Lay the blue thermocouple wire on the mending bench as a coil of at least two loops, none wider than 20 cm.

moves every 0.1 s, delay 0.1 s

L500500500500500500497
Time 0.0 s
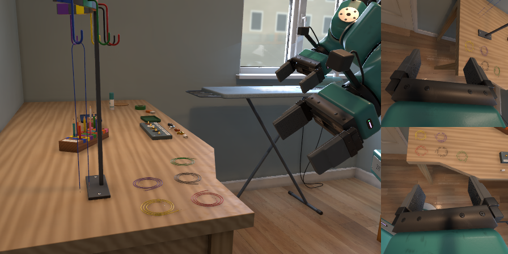C513 R570521492423560478459480589094 L540537375421561493474476594094

L497499501
L492497501499501500492
L483494502498503499500
L473490504498505499488
L463487505498508499500
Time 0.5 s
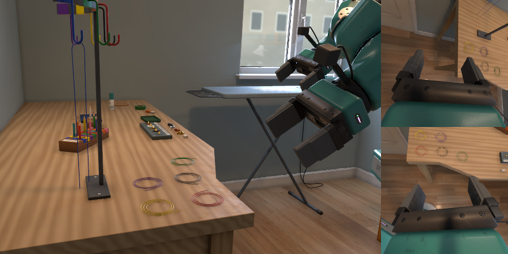C513 R570521492423560478459480589094 L534535376421561494477478595079

L457485506497510499486
L452483508497511500500
L451484509498512500486
L452485509498513501500
L451485510498514503485
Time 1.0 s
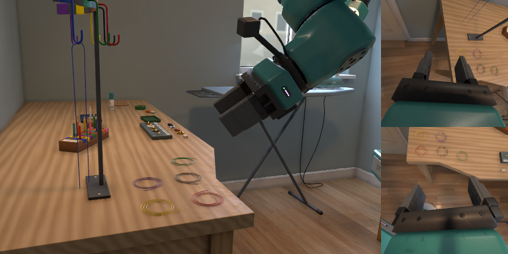C513 R570521492423560478459480589094 L509527380422562507496483598048

L459488510499512503500
L473493507500509502500
L481494506500507502500
L482494506500506503500
L481495506500506503500
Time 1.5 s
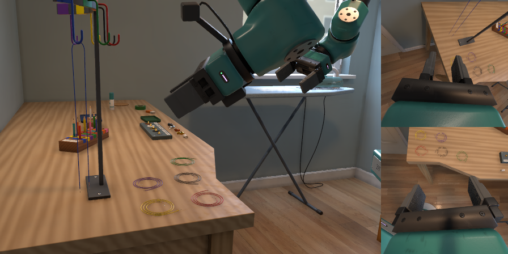C513 R570521492423560478459480589094 L492523385422559521515485598036

L478495506500507504487
L467494511499511506500
L457494516499515509485
L452497520499517511500
L454498520500517513500
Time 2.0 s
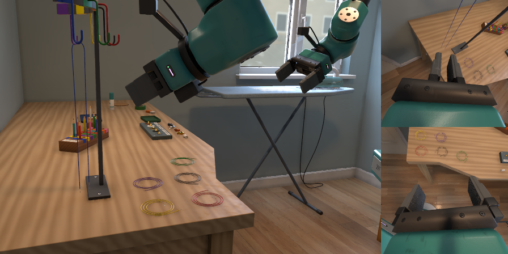C513 R570521492423560478459480589094 L474521391422550537536489593016

L459500520500516513500
L467501517500512512500
L477501513500508509500
L487500506500505505500
L495500502500502503500
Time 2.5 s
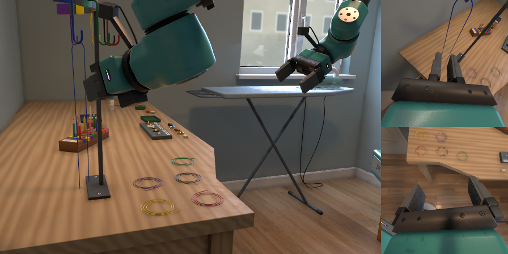C513 R570521492423560478459480589094 L456521400424535554558499582016

L499501501
hold
hold
L496501503
L492503506
L486506510
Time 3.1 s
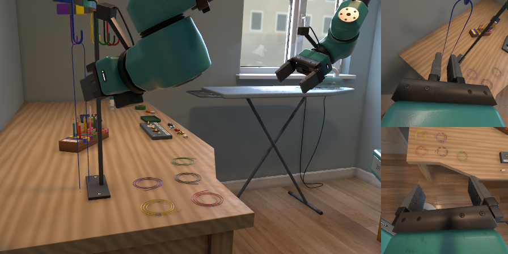C513 R570521492423560478459480589094 L455521400424534555558500581016

L482508512
L480509514
L481508513
L485506511
L490504507500500500500
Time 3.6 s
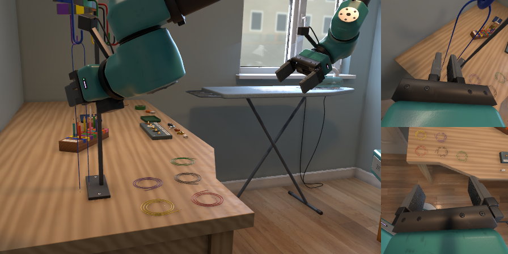C513 R570521492423560478459480589094 L445525407424534555559500581016

hold
L499500501
L500499500
L500500500500500500497
hold
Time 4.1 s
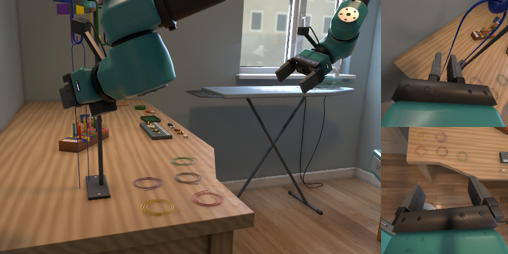C513 R570521492423560478459480589094 L443526409424534555559500581016

hold
L500500500500500500497
hold
L500500500500500500497
hold
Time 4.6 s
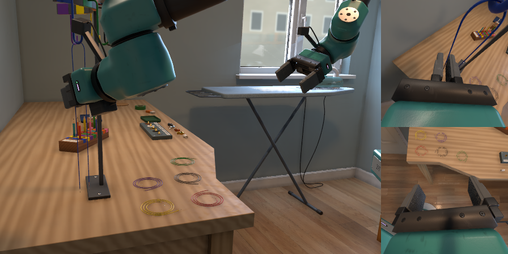C513 R570521492423560478459480589094 L443526409424534555559500581010

L500500500500500500497
hold
hold
R499500500498501499500 L499498500
R498501501496502497500 L499495500
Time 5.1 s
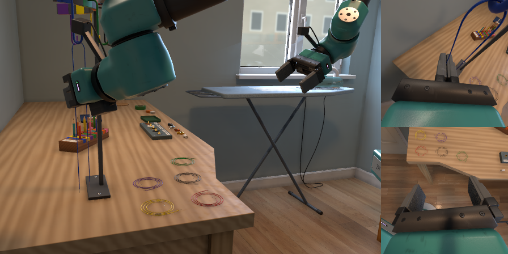C513 R570521492423560478459480589094 L443526409424534555559500581000

R496502501495503496500 L500490501
R495502501493503495497 L501484500
R495502501491504493500 L504479497
R494502502489506491497 L509478494
R492503501486506490500 L517484487
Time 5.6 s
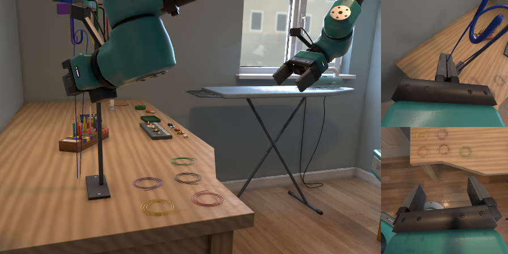C513 R568522492427563475463494593091 L443519408424534555559500581000

R490504501484507489500 L526490481500501500500
R490504501484507488500 L536495478498506501500
R491504501484507488495 L543498481496512502500
R491503500483507488500 L547497488495515503500
R490503500482506488500 L547495496495517503500
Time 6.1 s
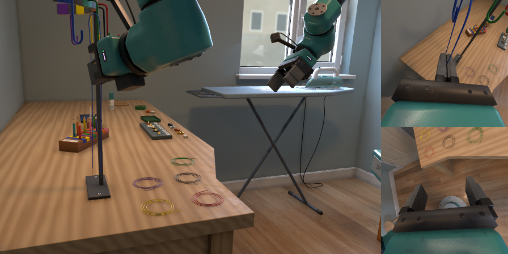C513 R563524493436569466476524594084 L457514400427534559563503577000

R490502499482506488500 L548492505495518503500
R491502498482506488497 L547491513495517503500
R491502498482505488500 L545488521495517503500
R490502497482504488500 L543487527495517503500
R491502496482504488500 L542484533495517503500
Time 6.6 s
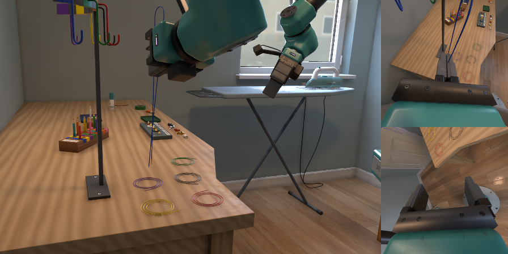C513 R558526492449568447498561579080 L485509403447537576584514552000

R491501495482504488500 L540484537495516502500
R492501494482503488500 L537484539495515502500
R491501494481502489500 L534483540496514502500
R491500493481502489500 L532483540496514502500
R491500493481502488500 L532483542496514503500
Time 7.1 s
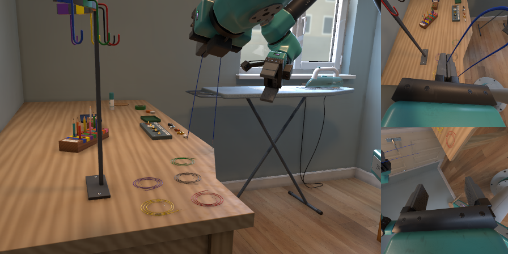C513 R553526489459556428519582554080 L506500423468542585594522525000

R492500493481501488500 L530483541497512503500
R492500492481500488500 L529483543497512502500
R492500491481499489500 L528483541496512502500
R492499491481499489500 L526485539496511502500
R492499492481499489500 L523486536497509502500
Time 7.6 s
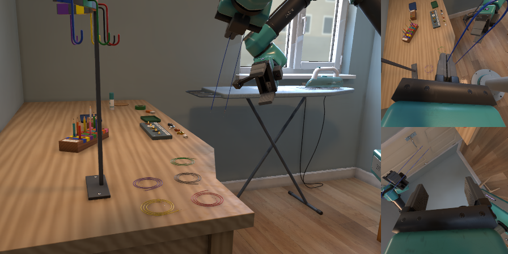C513 R548526484469535412540589522080 L522491446486547587596528500000

R492499492482499490500 L520488532498508501500
R492500493483498491500 L517489528498508501500
R494500494485498492500 L515491523499507501500
R495499495488498494500 L512492519499505501500
R496499495491498495500 L509494514499503501500
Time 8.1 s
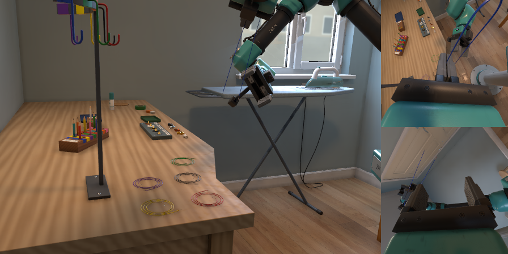C513 R544526480476510403556583495080 L533484463498551586594530484000

R497500497493498496500 L506496510499503500500
R498500498495499497500 L504498506500502500500
R499500499497500499500 L501499503
hold
hold
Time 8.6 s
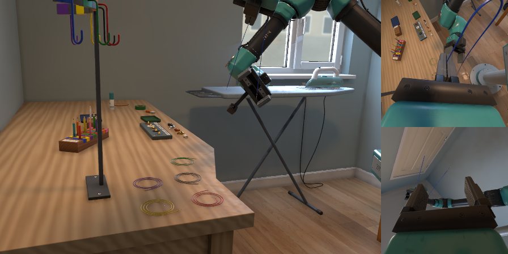C513 R542526479479500402561578487080 L536482468501552586593531480000

hold
hold
hold
hold
hold
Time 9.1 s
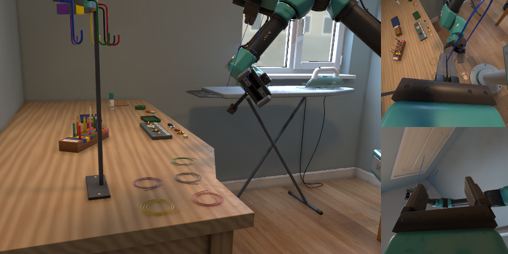C513 R542526479479500402561578487080 L536482468501552586593531480000

hold
hold
hold
hold
hold
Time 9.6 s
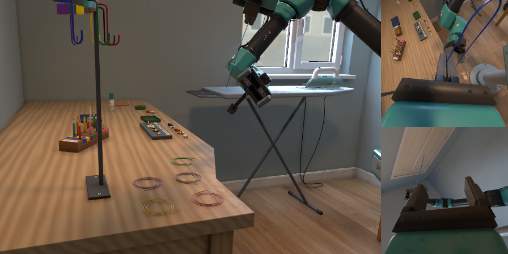C513 R542526479479500402561578487080 L536482468501552586593531480000

hold
hold
hold
hold
hold
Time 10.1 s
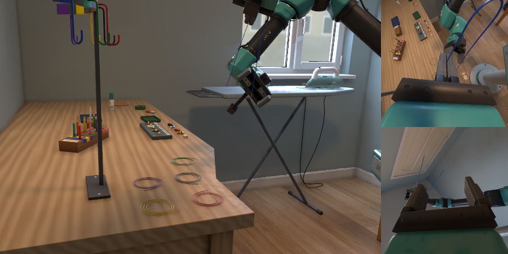C513 R542526479479500402561578487080 L536482468501552586593531480000

hold
hold
hold
hold
hold
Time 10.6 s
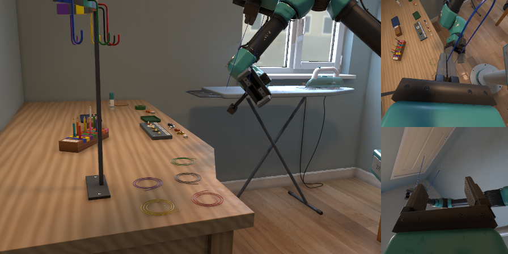C513 R542526479479500402561578487080 L536482468501552586593531480000

hold
hold
hold
hold
hold
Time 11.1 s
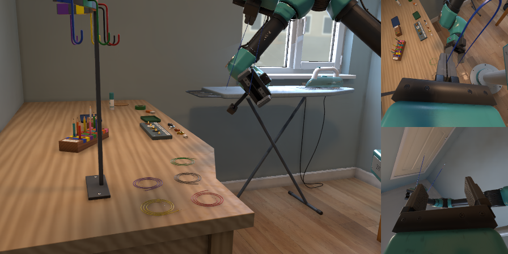C513 R542526479479500402561578487080 L536482468501552586593531480000

hold
hold
R497500497
R493501493
R489502486
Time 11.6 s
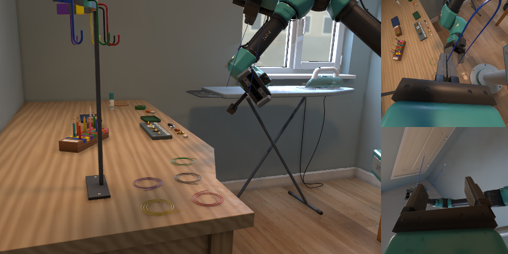C513 R542526478479500402561578487080 L536482468501552586593531480000

R486502482500500499500
R486501479
R489501478500500499486
R492501482
R496500489
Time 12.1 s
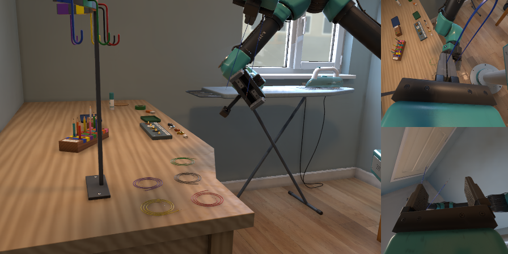C513 R536526469479500402562577487080 L536482468501552586593531480000

R499500495
hold
R500500500
R500500500500499500460
R500500500500499500460
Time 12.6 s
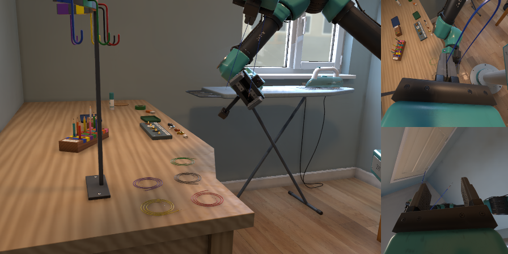C513 R534526465479500402563577487066 L536482468501552586593531480000

R500500500500500500460
R500500500500500500460
R500500500500500500460
R500500500500500500464
hold
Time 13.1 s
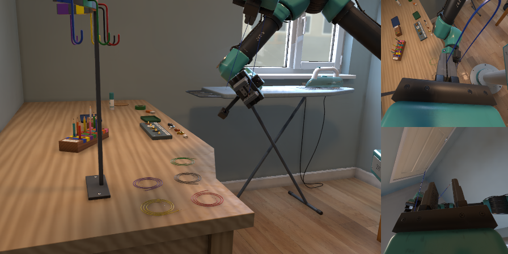C513 R534527465480500402563577487028 L536482468501552586593531480000

hold
hold
hold
hold
hold
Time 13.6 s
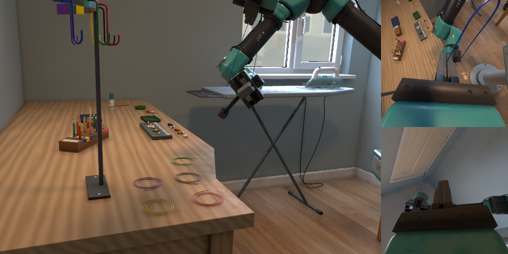C513 R534526465480500402563577487000 L536482468501552586593531480000

hold
hold
hold
hold
hold
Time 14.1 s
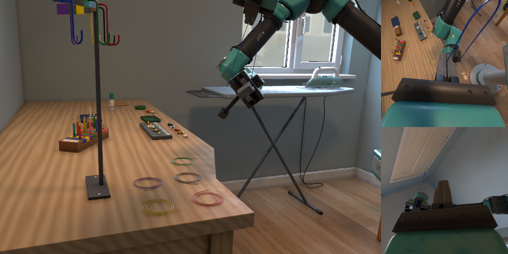C513 R534526465480500402563577487000 L536482468501552586593531480000

hold
R500500500500500500540
R500500500500500500540
R500500500500500500540
R500500500500500500540
R500500500500500500540
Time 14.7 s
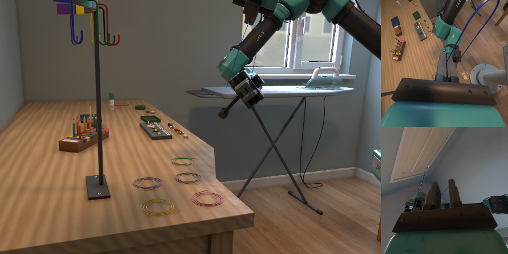C513 R534526465480500402563577487025 L536482468501552586593531480000

R500500500500500500533
hold
hold
hold
hold
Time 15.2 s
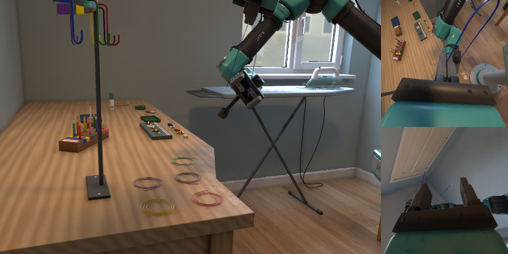C513 R534526465480500402563577487062 L536482468501552586593531480000

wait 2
R500499497
R500499493
R500498488499501499500
R500498485
R500498488
R500499492500500499500
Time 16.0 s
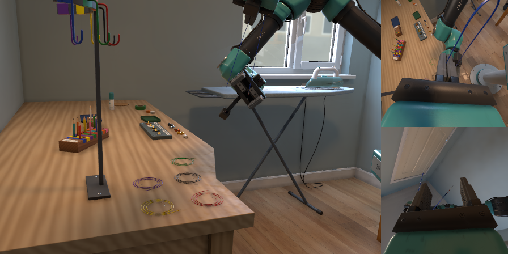C513 R534526460479500402563576486062 L536482468501552586593531480000

hold
R500500499
R500500500500500500460
R500500500500500500460
R500500500500500500460
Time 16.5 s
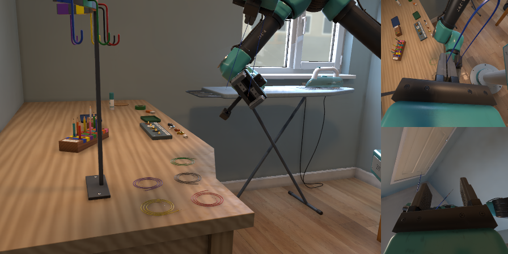C513 R534525458479500402564576486062 L536482468501552586593531480000

R500500500500500500460
R500500500500500500460
R500500500500500500465
hold
hold
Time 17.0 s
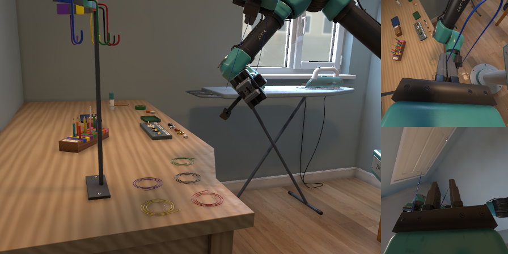C513 R534525458479500402564576486018 L536482468501552586593531480000

hold
hold
hold
hold
R504499499501500507500 L496501501
R509498498503500515500 L491502502
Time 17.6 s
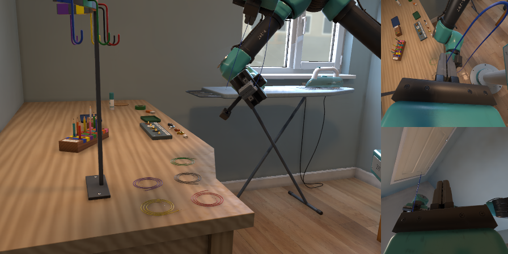C513 R534525458479500402564576486000 L536482468501552586593531480000

R514496497505500522500 L486504503500500499500
R518494497507500528500 L483506503501500498500
R520491497508500534500 L481509504502500497500
R520489496508500537500 L480511504503501496500
R519487497508499538500 L482513504504501495500
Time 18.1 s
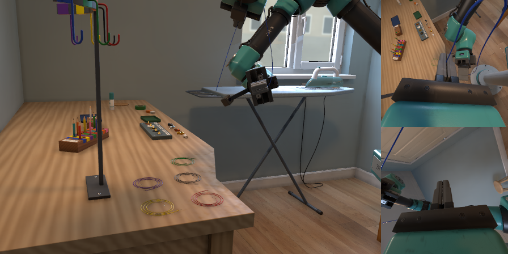C513 R543523457479500402523597495000 L528485469503550586594528480000

R518486497509499539500 L484515503504501494500
R515484498509500539500 L486516502504501493500
R513483498509500539500 L488518502505501492500
R511483498509499539500 L490518502505501492500
R510482499509499539500 L492518502505501493500
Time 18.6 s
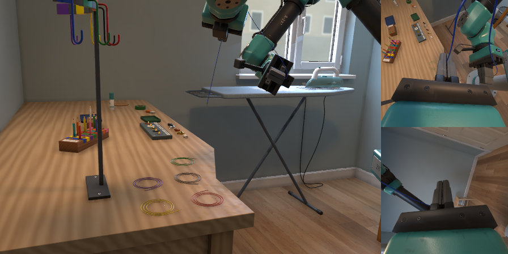C513 R552515455479501402452587511000 L519493471510542590596518480000

R508482499510499539500 L494518502505501493500
R506483499510499538500 L496518502505501493500
R503483499509499538500 L497518501504501493500
R502483499509499539500 L499517501504500493500
R501484499509498538500 L500516500504500494500
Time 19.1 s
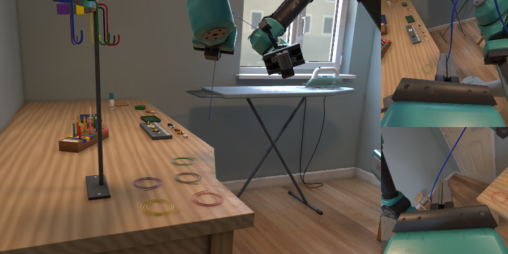C513 R555506455479503402409536521000 L516502472517533593598508480000

R499485499510498539520 L502517500503501495500
R497486499510498539500 L503516501502501497500
R496486499509498538500 L504515500501500498500
R495487500509498538500 L505514499
R494488500509498538500 L506513499
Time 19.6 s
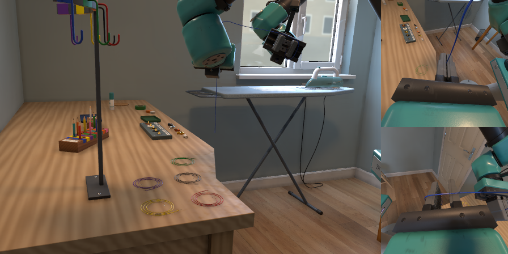C513 R555497454479505402412455516020 L518512472520526594598500479000

R493489500509498539500 L507512499
R492490500509497538500 L507511499
R491491500509497538500 L508510499
R491493501509498538500 L509509498
R491494501509498538500 L509507498
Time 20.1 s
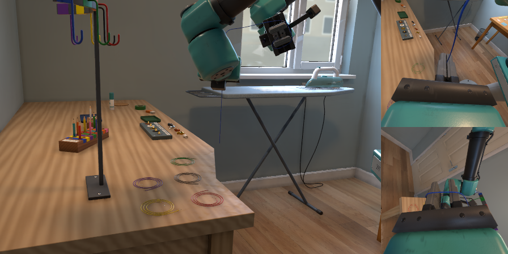C513 R551491454479507402465406501020 L521519471520526594598500479000

R490495501509497538500 L509506498
R490496501509496539500 L509505498
R490497501509497539500 L510504498
R490498501509497538500 L510503498
R490499501509497538500 L509502498
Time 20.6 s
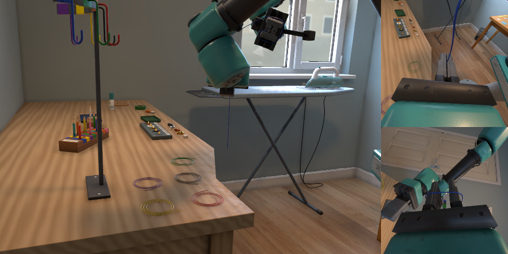C513 R545488455479508403538409484020 L527522470520526594598500479000

R491500501508497538500 L508501498
R492501502508497538500 L508500498
R492502502508497539500 L508498498
R493503501508497538500 L507498498
R494503501508497538500 L505498498
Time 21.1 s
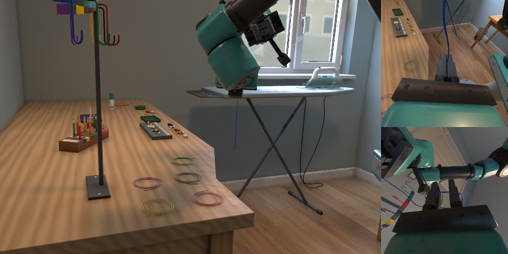C513 R540488455479508403590462477020 L531522469520526594598500479000

R496504501509496539500 L504497498
R498505501509496538500 L503496499
R499505501508497538500 L501495499
R500504500507497535500 L499496500
R502503500507497531500 L498496500
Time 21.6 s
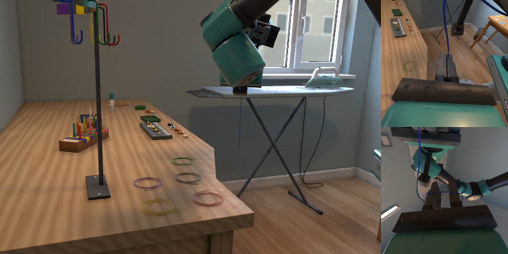C513 R538490456479509403592535483020 L533520468520526594598500479000

R502503500505498525500 L498497500
R502502500503499517500 L498498500500500500516
R501501499502499509500
hold
R500500500
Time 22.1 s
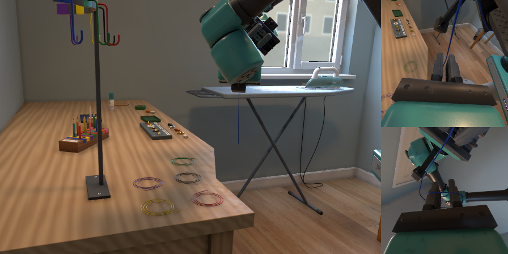C513 R539492456479508403571570491020 L532519468520526594598500479015

hold
L499500496502500500500
L498501490504500500500
L495500480507500498500
L490496474510500497497
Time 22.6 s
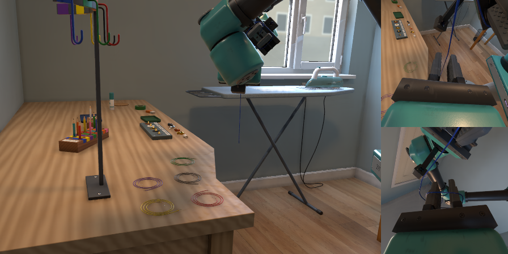C513 R539492456479508403571570491020 L532519467520524595598500479016

L479484478512500497500
L472473486514501497497
L474471498514501497500
L479475508512500498497
L486481511508500498500
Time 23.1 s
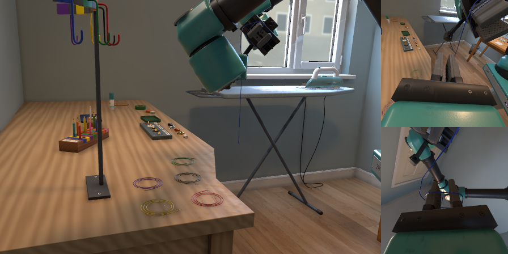C513 R539492456479509403571570491020 L521509457521500598598500479010

L493489508505500499504
L497494505
hold
L500500500
hold
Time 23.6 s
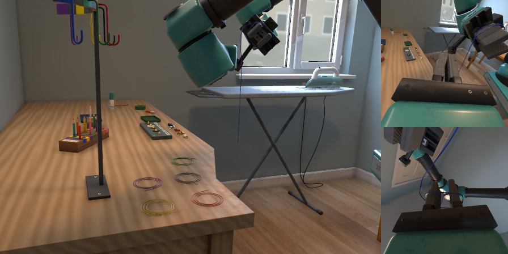C513 R539492456479508403571570491020 L517503461521492597598500479007

hold
hold
hold
hold
hold
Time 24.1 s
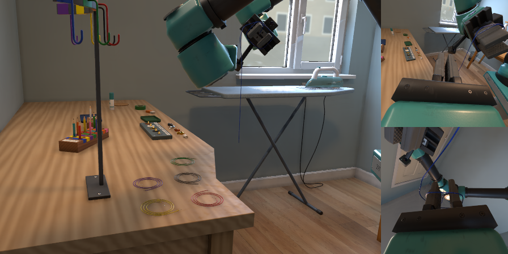C513 R539492456479508403571570491020 L517503461521492597598500479007

L500496504
L501493509
L505490518501500499500
L511493524
L522509520500501500500
